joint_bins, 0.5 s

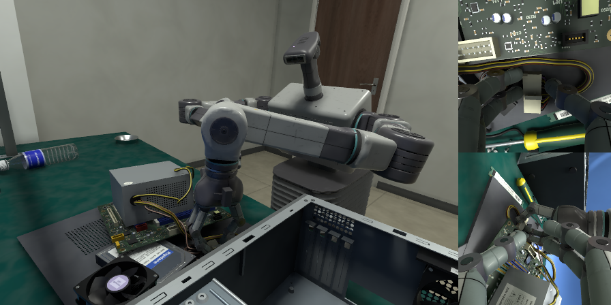R joints 116 35 -88 118 42 -38 56, 710 110 125, 53 75 -41, 30 28 91, 18, tips 0 -18 146, 12 17 146, -12 17 147. L joints 122 27 -81 70 89 -97 25, 830 195 26, 3 -3 -100, -95 32 -4, 23, tips 0 20 145, 12 -21 147, -12 -20 147. Torso joints 21. Camera 1114 528 355, -65 -70 -31, -74 67 5

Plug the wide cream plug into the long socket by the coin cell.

128 128 128 128 128 128 128 36 128 128 128 128 128 128 128 128 128 128 129 128 130 126 129 129 7 128 123 128 128 132 128 128 134 128 128
